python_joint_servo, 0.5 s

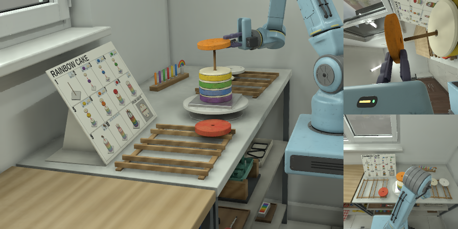R joints 35 24 -12 138 -54 -117 -32, 423 -94 238, 66 75 -2, -2 0 -100, 17. Torso joints 448. Base. Camera -19 1576 570, 35 -88 -31, -94 -35 -5
arm.servo_j([0.615, 0.417, -0.210, 2.410, -0.947, -2.045, -0.558])
arm.gripper.move(0.017)
torso.move(0.448)
base.move(0.000, 0.000, 0.000)

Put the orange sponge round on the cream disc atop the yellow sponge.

arm.servo_j([0.581, 0.533, -0.253, 2.426, -0.978, -1.999, -0.721])
arm.gripper.move(0.016)
